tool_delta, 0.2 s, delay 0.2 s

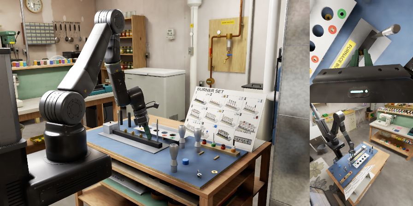R -38 460 1249, 29 96 -1, -3 0 -100, 14. Base. Camera 524, 0 22 97, 100 2 0

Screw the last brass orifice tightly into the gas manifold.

R501500497500500500515 B500500500
